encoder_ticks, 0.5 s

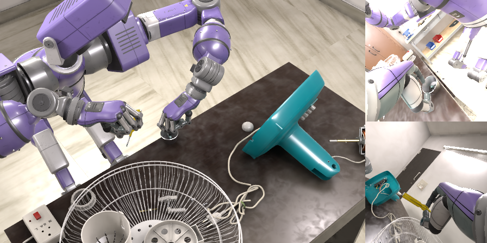R joints 143 53 -72 128 -116 48 -135, 519 -11 292, 48 39 -78, 52 60 62, 2, tips 18 34 106, 18 57 108, 6 45 63, -10 43 55. L joints -20 99 56 127 -52 60 111, 385 199 41, 8 -10 -99, 17 98 -9, 18, tips 17 -24 107, 17 -70 108, 7 -44 74, -10 -40 66. Torso joints 213. Camera 1203 -369 1143, -55 40 -73, 61 79 -3
3673,2648,1223,3504,730,2590,514,2,18,34,106,18,57,108,6,45,63,-10,43,55,1824,3171,2682,3491,1454,2725,3309,18,17,-24,107,17,-70,108,7,-44,74,-10,-40,66,213

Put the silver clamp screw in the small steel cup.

3673,2648,1223,3505,730,2590,514,1,18,41,103,20,49,104,6,45,63,-10,42,56,1890,2998,2700,3429,1383,2813,3188,18,16,-24,106,17,-70,108,6,-43,74,-10,-40,66,213
